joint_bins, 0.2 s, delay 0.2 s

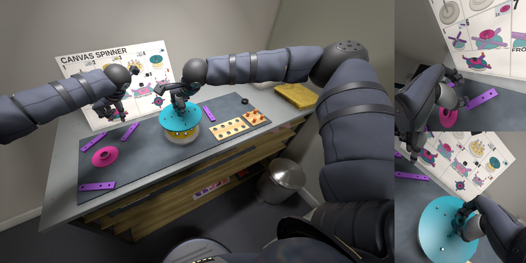R joints 106 38 -106 105 68 -61 63, 583 -106 979, 0 0 -100, 97 22 0, 16, tips 15 29 124, 22 61 125, 5 59 125, -10 42 56, -22 42 51. L joints 94 18 -96 74 60 -99 108, 655 139 953, 0 0 -100, -58 -81 0, 32, tips 15 -23 125, 24 -70 126, 6 -70 125, -10 -40 66, -21 -39 59. Torso joints 646. Base. Camera 125 -26 1357, 64 -22 -74, -32 -95 0

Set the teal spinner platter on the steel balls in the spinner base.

124 132 130 131 123 132 138 2 128 128 128 128 128 128 128 128 128 128 128 128 128 128 128 128 128 128 128 128 128 128 85 128 128 128 128 128 128 128 128 128 128 128 128 128 128 128 128 128 128 128
